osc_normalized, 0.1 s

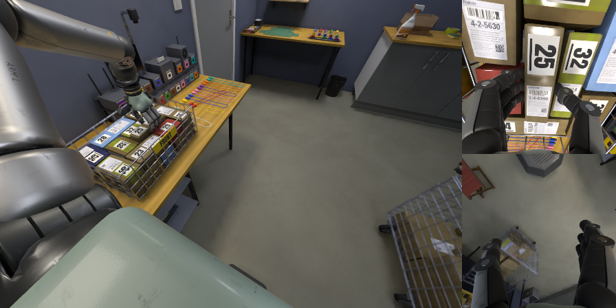R 440 -304 394, 0 0 -100, 48 88 0, 126, tips 0 -75 145, 23 74 147, 0 74 147, -23 74 147. L 455 636 156, -1 1 -100, -11 99 1, 44, tips 0 32 145, 23 -30 146, 0 -30 147, -23 -30 147. Base. Head 29 49. Camera 123 39 615, 58 32 -75, 48 -88 0

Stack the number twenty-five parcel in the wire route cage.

[0.000, 0.000, 0.000, 0.000, 0.000, 0.000, -1.00, 0.000, 0.000, 0.000, 0.000, 0.000, 0.000, 0.000, 0.000, 0.000, 0.000, 0.000, 0.000, 0.000, 0.000, 0.000, 0.000, 0.000, 0.000, 0.53, 0.000, 0.009, 0.005, 0.000, 0.000, 0.000, 0.000, -0.006, 0.001, 0.000, 0.000, 0.000, 0.000, 0.000, 0.000, 0.000, 0.000]
